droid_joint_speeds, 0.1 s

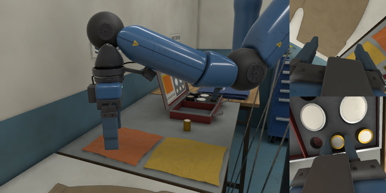R joints 104 -10 103 17 -88 -73, 68 -535 61, 26 -16 -95, -51 -86 0, 33. L joints 5 30 83 0 -114 -5, 600 260 233, 0 0 -100, 0 -100 0, 94. Torso joints 793. Base. Camera 550 738 457, -5 -96 -28, -100 6 -3

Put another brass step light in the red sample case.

[0.01, -0.01, -0.05, 0.00, 0.05, -0.03, 0.71, 0.00, 0.00, 0.00, 0.00, 0.00, 0.00, 0.00, 0.000, 0.000, 0.000, 0.00]
